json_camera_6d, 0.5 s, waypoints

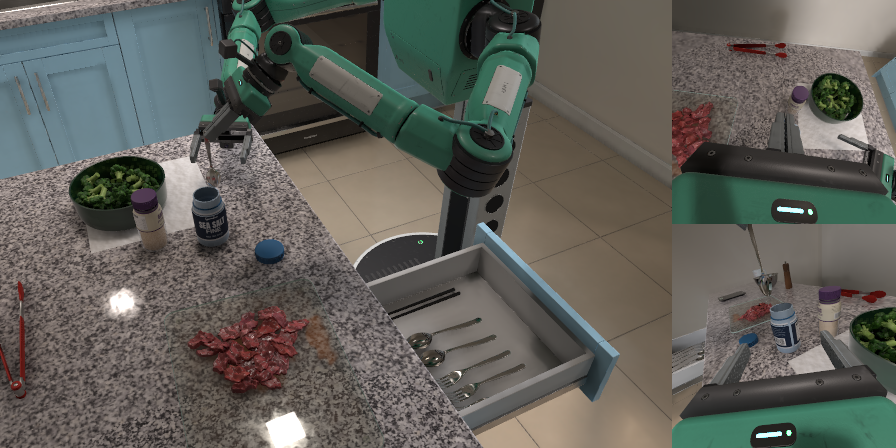R -260 -148 1340, -4 75 -66, -100 -2 4, 100. L -227 -167 1106, -70 66 26, -30 -61 73, 2. Camera 994, 0 -77 -64
{"right": {"position": [-0.260, -0.148, 1.340], "rotation": [-0.013, -0.663, -0.749, -0.999, -0.023, 0.037], "gripper": 0.100}, "left": {"position": [-0.227, -0.167, 1.106], "rotation": [-0.643, -0.435, -0.630, -0.304, -0.609, 0.732], "gripper": 0.002}}

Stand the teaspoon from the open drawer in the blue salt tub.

{"right": {"position": [-0.260, -0.148, 1.340], "rotation": [-0.012, -0.663, -0.749, -0.999, -0.023, 0.036], "gripper": 0.100}, "left": {"position": [-0.254, -0.175, 1.125], "rotation": [-0.630, -0.488, -0.604, -0.230, -0.626, 0.745], "gripper": 0.003}}
